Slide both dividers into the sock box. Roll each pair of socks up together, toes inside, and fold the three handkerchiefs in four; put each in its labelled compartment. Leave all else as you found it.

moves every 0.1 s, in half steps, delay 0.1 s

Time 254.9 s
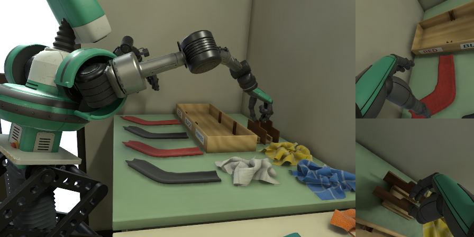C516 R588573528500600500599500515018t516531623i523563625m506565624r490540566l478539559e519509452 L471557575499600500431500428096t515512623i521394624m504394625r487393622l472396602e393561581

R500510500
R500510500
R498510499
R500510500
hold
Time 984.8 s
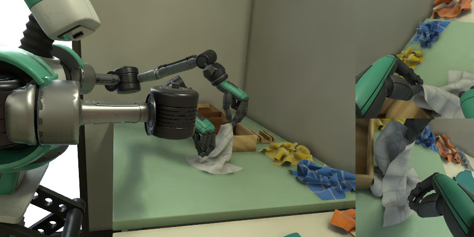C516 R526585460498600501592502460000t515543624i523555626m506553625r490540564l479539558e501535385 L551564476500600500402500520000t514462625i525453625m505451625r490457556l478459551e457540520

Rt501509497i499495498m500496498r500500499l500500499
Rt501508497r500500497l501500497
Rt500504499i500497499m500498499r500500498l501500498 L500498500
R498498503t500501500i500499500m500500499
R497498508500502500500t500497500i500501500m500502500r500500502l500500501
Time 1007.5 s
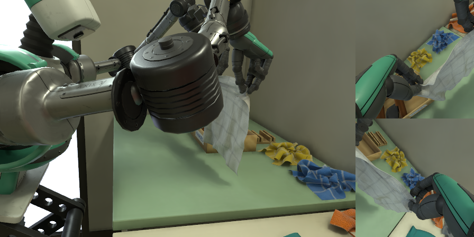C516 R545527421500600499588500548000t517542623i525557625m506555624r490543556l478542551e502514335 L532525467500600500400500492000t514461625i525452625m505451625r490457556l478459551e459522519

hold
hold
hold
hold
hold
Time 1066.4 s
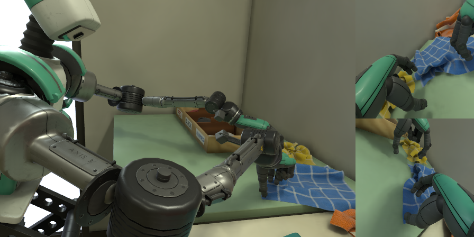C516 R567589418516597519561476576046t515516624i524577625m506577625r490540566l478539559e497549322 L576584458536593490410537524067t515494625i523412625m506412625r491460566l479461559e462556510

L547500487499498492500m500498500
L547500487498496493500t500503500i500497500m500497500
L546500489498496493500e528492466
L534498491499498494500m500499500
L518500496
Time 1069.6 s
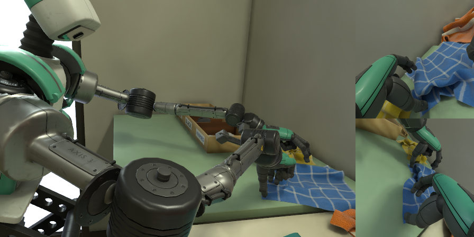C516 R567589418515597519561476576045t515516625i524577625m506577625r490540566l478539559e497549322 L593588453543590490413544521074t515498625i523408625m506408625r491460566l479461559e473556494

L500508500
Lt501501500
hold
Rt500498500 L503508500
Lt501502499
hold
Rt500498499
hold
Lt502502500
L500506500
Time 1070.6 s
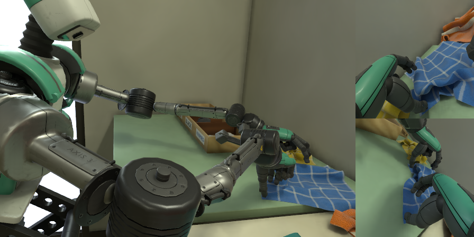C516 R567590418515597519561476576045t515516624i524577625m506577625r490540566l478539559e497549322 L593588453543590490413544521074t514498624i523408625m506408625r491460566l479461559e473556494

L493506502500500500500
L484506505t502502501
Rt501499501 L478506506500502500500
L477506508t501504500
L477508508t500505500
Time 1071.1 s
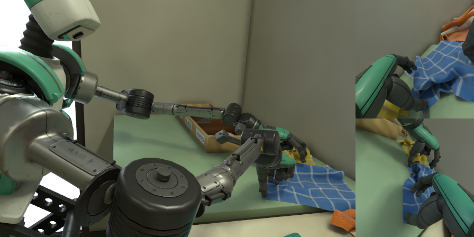C516 R567590418515597519561476576045t515516624i524577625m506577625r490540566l478539559e497549322 L590588453543590490413544522072t516495625i523408625m506408625r491460566l479461559e471557496

L478508506499502502500t499506500
L478508506t499506499
L477508508t499507499
L477508508502502501500t499507499
L477508508t499508499
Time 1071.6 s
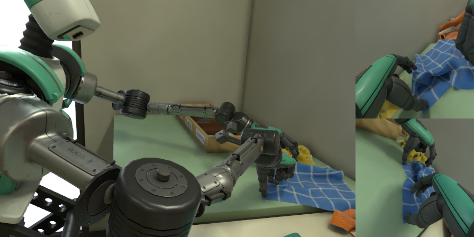C516 R567589418515597519561476576045t515517624i524577625m506577625r490540566l478539559e497549322 L584588455542590489413544522073t516496625i523408625m506408625r491460566l479461559e468559502

Rt500498500 L477508508
L477508508499502502500t499508499
L477508508
L477508508
L477508508502502501500
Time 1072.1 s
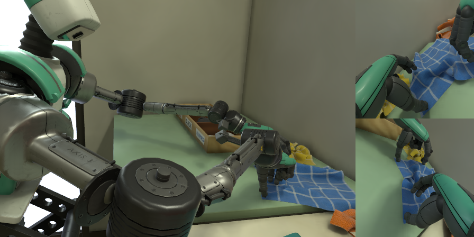C516 R567589418515597519561476576045t515516624i524577625m506577625r490540566l478539559e497549322 L579588456541590488413543524075t515498625i523408625m506408625r491460566l479461559e464560506

L478508506t500506498
L478508506
L477508508499502502500
Rt500498501 L477508508
L477508508
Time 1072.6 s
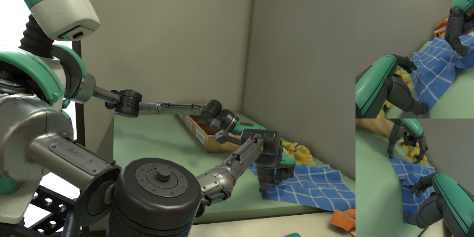C516 R567589418515597519561476576045t515516624i524577625m506577625r490540566l478539559e497549322 L573588458541591488413542525076t515500623i523408625m506408625r491460566l479461559e459560510

L477508508502502501500t500504500
L477508508
Rt500498500 L478508506t500504500
L478508506499502502500t501503500
L477508508
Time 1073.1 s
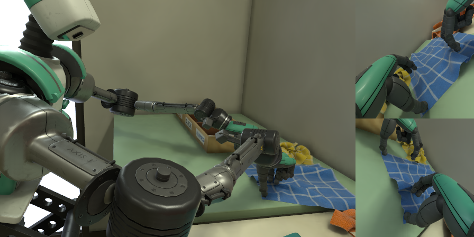C516 R567589418515597519561476576045t515517625i524577625m506577625r490540566l478539559e497549322 L568588459540591488413542526075t514498624i523408625m506408625r491460566l479461559e455560514

L477506508t501503500
L477506508500502500500
Rt500498500 L478506506
L478508506
L475508507500502503500
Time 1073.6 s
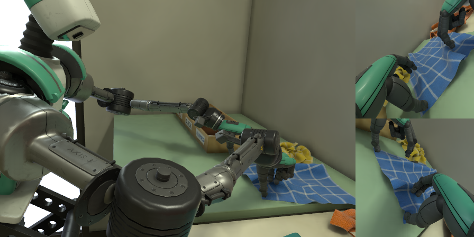C516 R567589418515597519561476576045t515516625i524577625m506577625r490540566l478539559e497549322 L562588461540591487413542528074t515497624i523408625m506408625r491460566l479461559e451560518

L475508507t500505499
Rt500498499 L478508506
L488506503500502500500
L493506502
hold
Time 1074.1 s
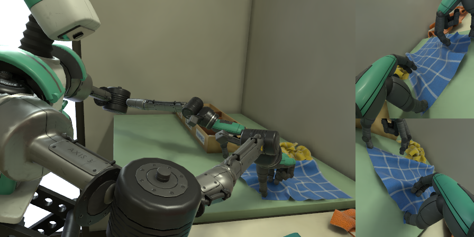C516 R567590418515597519561476576045t515516624i524577625m506577625r490540566l478539559e497549322 L558588462539591487413541529073t516497624i523408625m506408625r491460566l479461559e447560521

Rt500499501
L500506500
hold
R497504500500496500500 L499506502500502500500
R494504501499492502500 L495506504500504503500t499504500
R493506500499488502500 L492506507500506503500
R492504501499488502500 L491506506500506503500
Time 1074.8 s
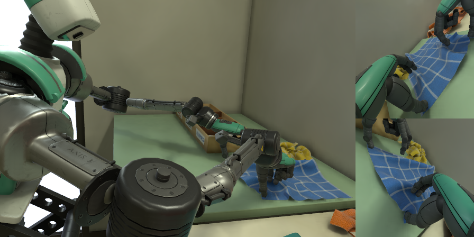C516 R567590418515597519559476577044t514517624i524577625m506577625r490540566l478539559e497549322 L557589463538592487414540530074t516497624i523408625m506408625r490460566l479461559e447559521

R492504501499488502500t501497501 L491506506502506501500
R492504501499490502500 L492506504502506501500
R494506501499490502500 L494506505500506503500
R494506501499492502500t502496500 L494506505
R494506501499492502500 L494506505502504501500
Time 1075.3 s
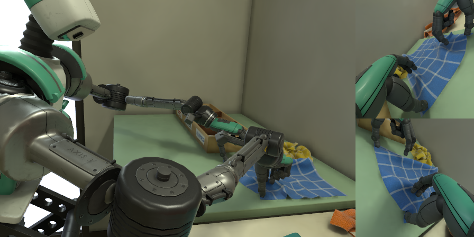C516 R565590418512597519552478583044t514518625i524577625m506577625r490540566l478539559e497549322 L555589464536592486414538535073t515497624i523408625m506408625r490460566l479461559e445557523

R493506500499492502500 L494506505500504500500t500505499
R494506501499492502500 L495506504500504500500
hold
Lt499505500
Lt499504500
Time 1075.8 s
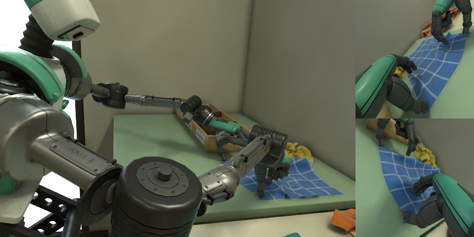C516 R564590418510598518547479586045t515517624i524577625m506577625r490540566l478539559e497549323 L554589465535593485415538537074t515497624i523408625m506408625r491460566l479461559e444556524

hold
Rt501496500
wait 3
R497504500499500502500t501499500 L499506502502502507500t500499500i500501500
R497504500498500503500t500499500 L497508500504504511500t500494501i500503501m500503500
R500504500495500504500t500504500i500498500m500497499r500500499 L497508500506504512500t500498500i500502500m500502500
R500502500495500504500t500501500i500499500m500499500r500499500 L497506500504502511500t500495500i500504500m500505500
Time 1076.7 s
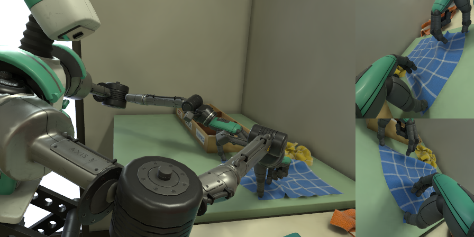C516 R564590418509598517547481586045t515517624i524577625m506577625r490540566l478539559e497549323 L554589465531594486414534539071t515495624i523409626m506409625r491460566l479461559e446555524

R499502502495500504500t500503500i500499500m500498500r500500499 L499506502504502511500m500505500
R500500503495500504500t500500501m500500501r500500501 L497504500504502511500t500496500i500504500m500505500
R502500501495500504500 L498504499506502512500i500504500m500505500
R500500500496500502500m500501500 L498502499506502512500t500497500i500504500m500505500
R498500499496500502500 L497502500504502511500i500504500m500504500
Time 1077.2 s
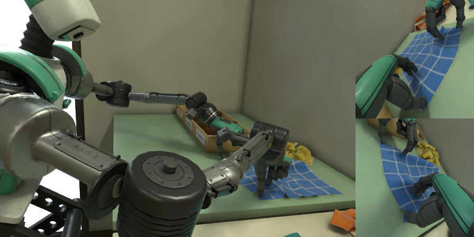C516 R564590418506599512547486587042t515519625i524576625m506575626r490540566l478539559e499548325 L553591465521597490412524541058t515489624i523415626m506416625r491460566l479461559e449554522

R498500499495500504500 L496502502506502509500t500497500i500505500m500504500
R500500500495500504500t500499499 L497502500506502509500t500499500i501500500m500501500
R499500502496500502500 L499502502506502509500t500493499i500503499m500504499r500500499l500499499
R500500500494500501500 L499502502504502511500t500499500i500503500m500502500r500500501l500500501
R500500500494500501500 L499502502504502511500t500498500i500502500m500502500l500500501
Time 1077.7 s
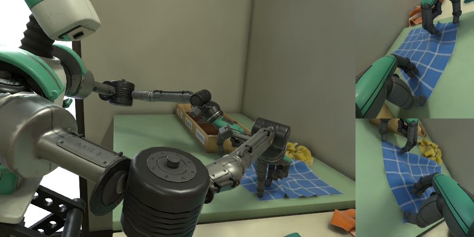C516 R563591418504600508548491587042t515518624i524576625m506576625r490540566l479539559e499547327 L552591465512599494411514544049t515485624i524420625m506421625r491460565l479461559e452553521

R500498500495500504500 L497502500506500509500t500494500i500504500m500504500r500500499l500500499
R497500500495500504500 L497502500506500509500t500499500i500501500m500501500r499500500l500499500
L499500502504500508500t500494499i500504499m500504499r500500499l500500499
R500500500497500500500 Lt500502500i500501500m500499500r500500501l500500501
R500500500497500500500 L498502499502500504500
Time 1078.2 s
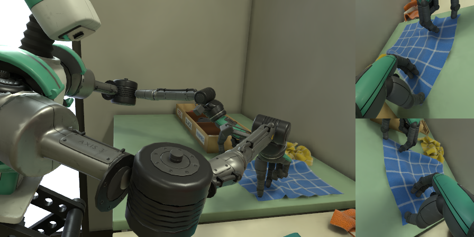C516 R563591418502600504548495588043t515518624i524576625m506576625r490540566l479539559e500546328 L551592466504600498411505545040t515480624i524424625m506425625r490460566l479461559e455551519

R500500500 L498502499502500504500m500499501
R500500500499500502500
hold
hold
hold
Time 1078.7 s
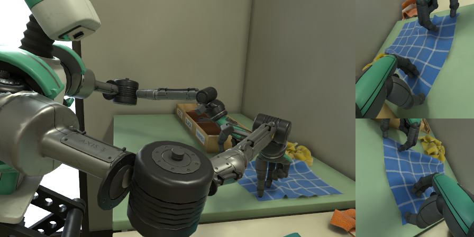C516 R563591418501600503548497588043t515518624i524576625m506576625r490540566l479539559e501546329 L551592466502600499411502545042t515482624i524425625m506425626r490460566l479461560e456551518

R498500499500502500500 L500500500500504500500
R497500498497502500500 L501500498502506501500
R495502496497502500500 L501500498502508501500
R495502496 L500500497502508501500
R496502495497502500500 L501500498500508500500
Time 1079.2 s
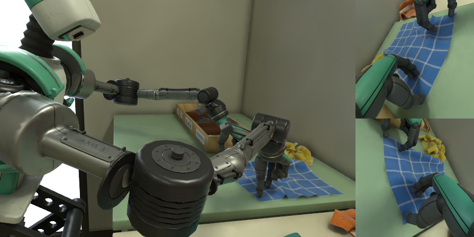C516 R563591418501600502549498587043t515518624i524576625m506576625r490540566l479539559e501546329 L551592466501600499413501549042t515482624i524425625m506425626r490460566l479461560e456551518

R495500496 L501500498500508500500
L501500498500506500500
R498500499
hold
hold
hold
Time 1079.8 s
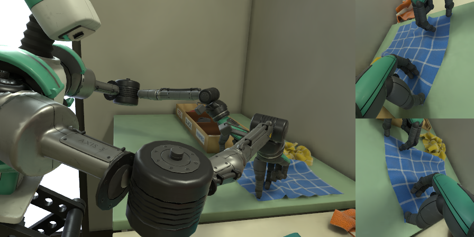C516 R562591417500600501550499587043t515518624i524576625m506576625r490540566l479539559e501546328 L551593465501600500415501553042t515482624i524425625m506425626r490460566l479461560e457551517

R500502500
R500504500 L498504499
R500508500 L500508500
R498510499 L500510500
R498512499 L500510500
Rt500501501 L500512500
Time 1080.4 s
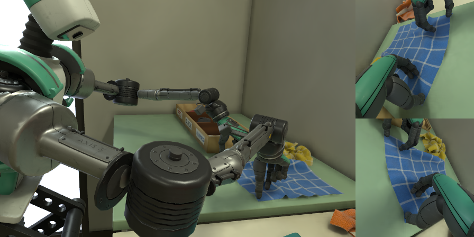C516 R562591417501600501550499587043t515518624i524576625m506576625r490540566l479539559e500546328 L551593465501600500415501553042t515482624i524425625m506425626r490460566l479461560e457551517

Lt500500501
Lm501499500
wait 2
Rm500499500 Lt501500500
Rt501500500 Lm499500500
Lt502500500
Rt501499500 L500510503502500501500
R500510500
hold
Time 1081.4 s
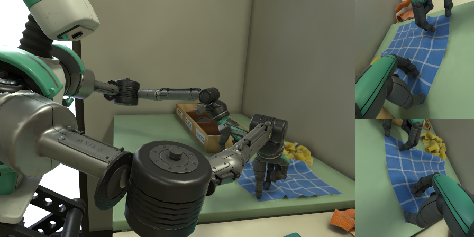C516 R562591417501600500549499587042t514518624i524576625m506575625r490540566l479539559e501546329 L551593465500600501415500553042t515481624i524425625m506424625r490460566l479461560e457551517

Rt502500501m500500501
hold
Lm501500500
hold
Rm500501500
Rt502500500 L500510500m500501500
R500512500t501502500i500498501m500498500 Lt501499500i500502500m500502500
Rt501505499i500499500m500498499r500500499 L501510498t501495500m499503500r500500499l500500499
R499512504t501511498i500496499m500495499r500500498l500501498 L502512497t501488498i500505499m499505498r500500497l500500497
Rt502518496i499493498m500492498r500500497l501500497 Lt502482497i499508499m499507498l501500497
R499510504t502517496i499493499m500492498r500500497l501501497 L502510497t502483496i499508499m500507498r500500497
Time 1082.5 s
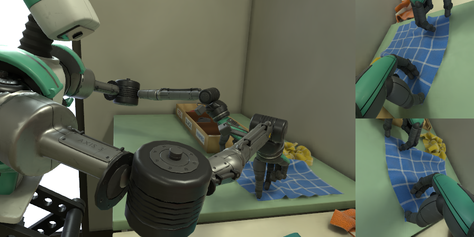C516 R562591417501600500550499587037t515522624i524574625m506572625r490540566l478539559e501546329 L551593465500600501415500553036t515479624i524427625m506428625r490460565l478461559e458551517

R499510504t501512497i500494499m500494498r500500497l501501497 L501510498t501489497i499507499m500506499r500500497l501499498
Rt500507499i500495500m500496500r500500497 L500510497t500494498i500506499m500505499r500500497l501500498
R498510503t500505500i500495500m500496500r500500497l500500498 Lt500496500i500505500m500504500r500500497l500500498
Ri500496500r500500497l500500498 L498510499m500503500r500500497l500500498
R498510503t500504499i500495500m500496499l500500498 L500510497t500497500i500504500m500503500l500500498
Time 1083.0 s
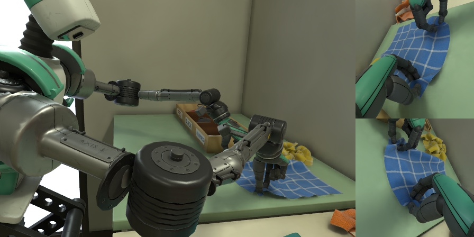C516 R562592418501600501550499587008t516540621i523565624m506563623r490540561l479540555e501546329 L552593464501600500415501553008t516460620i523437623m506437623r491460560l479460555e458552516

Rt500504499i500496500m500496500r500501497l500501498 L500512497t500496500i500504500m500504500r500499498l500499498
R498512503i500497500l500501498 L500512497l500499498
Rt500503500i500497500m500497500 Lt500497499i500502500m500503500r499499498
R498512503t500503499m500497499r500501499l500501499 L500512497t500498500i500502500r499499499l500499499
Rt500503499i500498500m500497499 L500512497t500497499i500502500m500503500
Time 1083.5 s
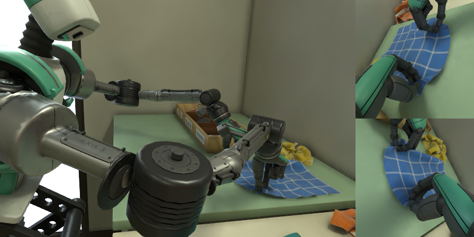C516 R562592419501600501550498587000t516545620i523559623m506558623r490541557l478541551e501546330 L552593463501600500415501553000t517457621i522442623m506442623r490459557l479459552e458552516

R498512503t500504499i500498500m500497499r500501499 L500512497t500495499i500503500r500498499
R496512502i500498500r499501499 L500512497t500494498i500503500m500503499
R496512505m500497499 L499512494t500493498m500504499
Rt500506498i500498500r500501500 Lt500492497i500504499
R496512505m499496499 L501512496
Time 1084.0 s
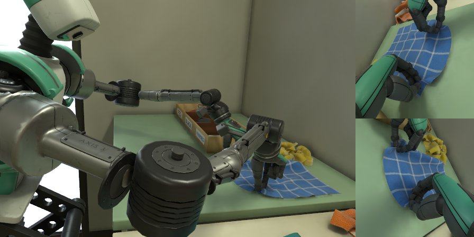C516 R561592420501600501550498587000t516545621i522556623m506556623r490542556l478542551e501546330 L552593462501600500415501553000t516458622i522444623m506444623r490457556l478458551e459552515

L501512496t500491497m500503499
R498512503i500498500
R498512503t501507498m500496499
Li499504499m500504498
Lt501490496
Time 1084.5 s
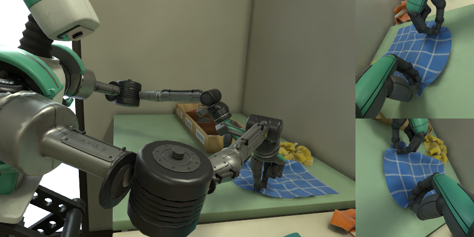C516 R561592421501600501550499587000t516544621i522555623m505555623r490543556l478542551e501546331 L552593462501600500415501553000t516458622i523445623m506445623r490457556l478458551e459552515

Rt501508497i500498500m500496499
L500510500
Rm500495498
Rt501509497i500498499
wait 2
R496504499m500495498 L497502500499496502500
R493494500498502503500 L493492500499492502500
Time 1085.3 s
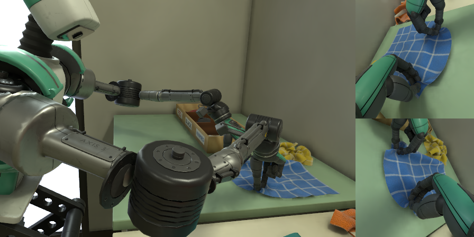C516 R561592421501600501550499587000t516545622i523555623m506555624r490543556l478542551e501546331 L552593461501600500415501553000t516458622i522445623m506445623r490457556l478458551e459552515

R491484498i499497499 L491482498499490502500i500505499
R491476498499502502500 L490472497500492500500
R490472497m500494498 L488472499502492501500
R488474499499502502500 L487474498502492501500
R485480497499506502500 L482480497500490503500
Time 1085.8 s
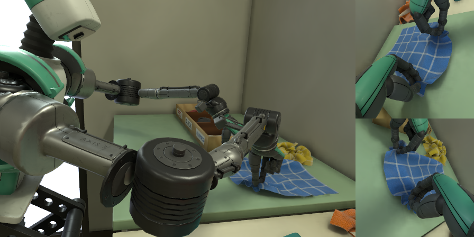C516 R559588420500600500551500586000t516546622i523555623m506555624r490543556l478542551e501545330 L550589461500600500412500547000t516458622i523445624m506445623r490457556l478458551e458550517

R481484496499510502500i500496499 L476484495500490503500
R475486494497510500500 L472486494500488503500
R474484495497510500500t500508496 L472486494500488503500
R474486495498512503500t500509496i499496499m500494497 L472486494500488503500
R475486494498512503500 L472486494500490503500
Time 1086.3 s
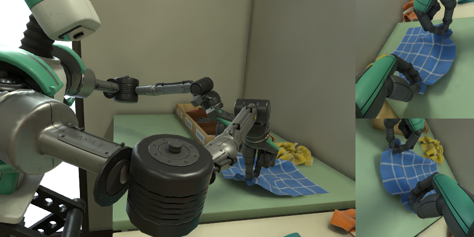C516 R554583419499600498557502582000t517546622i524555624m506555624r490543556l478542551e500543327 L544585460498600500408498538000t516458622i523445624m506446623r490457556l478458551e456549519

R475486494499512502500 L472486494500490503500
R476486495499510502500 L472486494500488503500
R475486497499510502500 L472486494500488503500
R474484495496512502500 L472486494502490501500
R475484494497512500500e497484490 L472486494502490501500
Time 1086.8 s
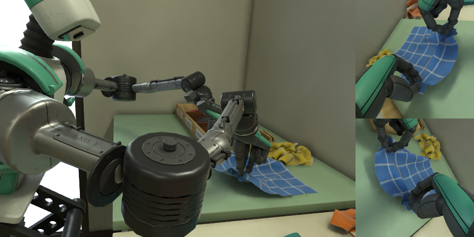C516 R548580418497600498564504576000t517546622i523554624m506555624r490543556l478542551e499541324 L537581458496600500404496529000t516458622i523445624m506445623r490457556l478458551e454548521

R475486494499512502500 L472486494500488503500
R475486494499510502500 L472484494500488503500
R476486495498510503500 L475486494500490503500
L484492495500494503500
R493498500
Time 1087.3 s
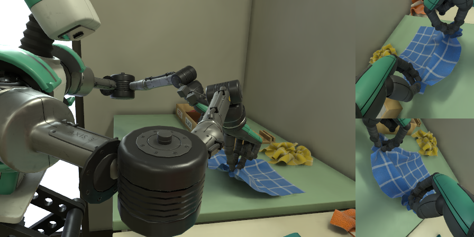C516 R542576417496600496572506569000t517546622i523554624m506555624r490543556l478542551e499538322 L531577457495600501402495520000t516458622i523445624m506445623r490457556l478458551e452546522

hold
R500500500500500500500 L500500500
hold
hold
hold
R499482502499504502500 L500484500500496500500e504486501
